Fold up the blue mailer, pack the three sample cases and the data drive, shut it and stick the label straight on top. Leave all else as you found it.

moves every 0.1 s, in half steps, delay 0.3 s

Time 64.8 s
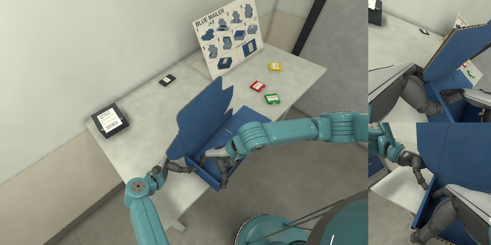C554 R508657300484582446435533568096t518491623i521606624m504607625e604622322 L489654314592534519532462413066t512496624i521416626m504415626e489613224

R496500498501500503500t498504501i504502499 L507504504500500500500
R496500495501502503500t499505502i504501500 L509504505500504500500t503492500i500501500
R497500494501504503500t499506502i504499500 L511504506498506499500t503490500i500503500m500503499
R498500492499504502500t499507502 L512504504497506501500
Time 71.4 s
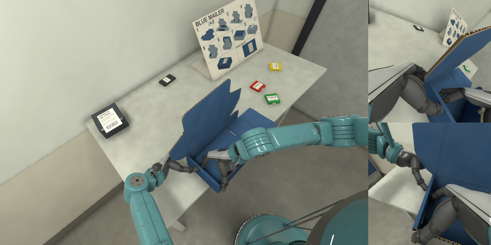C554 R509657299478583448443532575095t516492622i521598626m504607625e604624320 L491654314593534510524462411065t513496624i521416626m504415625e490611229

Ri503497500 Lt502495501i500499500
Ri503498500
Lt502496500
Lt502494500i500501500
Lt502492500i500502500m500502500
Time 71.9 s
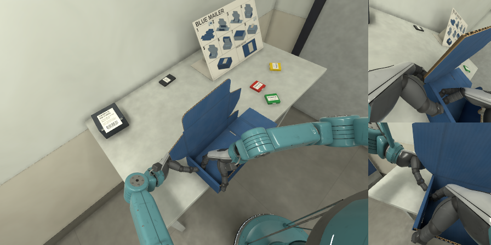C554 R509657299478583448443532575095t516492622i521598626m504607625e604624320 L491654314593534510524462411066t513496624i521416625m504415625e490611229

Lt502493500
Ri503497501 Lt502494500i500501500
Ri503496501 Li500499500m500501500
Rt500501500 Lt502495501
Ri503495501
Lt502496501
Ri503495501
Ri503494501 Lt502495500
Lt502493500i500501500
Ri503494502
Ri503493502 Lt502494501
Ri503494501
Ri503496500 Lt502495501i500499500
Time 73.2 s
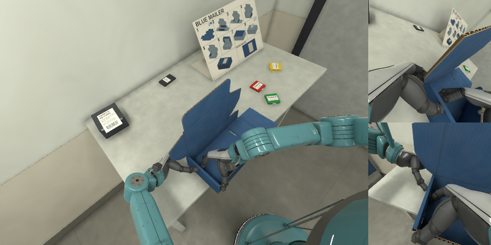C554 R509657299478583448443532575095t516492622i521597626m504607625e604624320 L491654314593534510524462411067t513497624i521415625m504415625e490611229

Ri503497500
Ri503496501
Ri503496501 Lt502493500i500501500m500502500
Lt502492500i500502500
